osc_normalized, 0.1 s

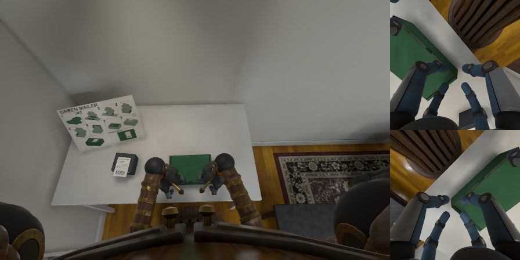R 339 -101 126, 0 12 -99, 100 1 0, 45, tips 0 -33 179, 32 0 179, 0 32 179, -33 0 179. L 337 107 128, 0 -12 -99, -100 -1 0, 55, tips 0 37 179, 37 0 179, 0 -38 179, -37 0 179. Base. Camera 97 -4 1140, 48 -3 -88, -6 -100 0

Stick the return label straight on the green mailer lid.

[0.082, -0.087, 0.059, 0.000, -0.013, 0.153, 0.54, 0.000, 0.000, 0.000, 0.000, 0.000, 0.000, 0.000, 0.000, 0.000, 0.000, 0.000, 0.000, 0.012, 0.151, -0.009, -0.077, -0.134, 0.069, 0.44, 0.000, 0.000, 0.000, 0.000, 0.000, 0.000, 0.000, 0.000, 0.000, 0.000, 0.000, 0.000, 0.000, 0.000, 0.000]
